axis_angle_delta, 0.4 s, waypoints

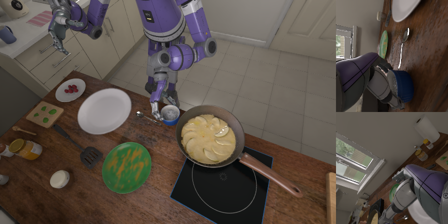R 461 -68 1195, 16 98 -11, 95 -18 -26, 96, tips 15 -12 123, 21 106 124, 4 106 125, -13 107 122. L 460 307 907, 18 62 -77, -97 26 -1, 86, tips 16 3 124, 21 -97 126, 4 -98 125, -13 -96 121. Camera 777 532 1508, -44 -31 -85, -45 89 -9

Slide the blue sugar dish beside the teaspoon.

right position: 0.0 0.0 0.0
left position: 0.8 -3.9 4.2; rotation: -0.84 -0.55 -0.02 21.7; gripper: 9.6; thumb: 0.0 0.9 -0.1; index: 0.0 -0.9 -0.2; middle: 0.0 -0.8 0.0; ring: 0.0 -1.1 0.0
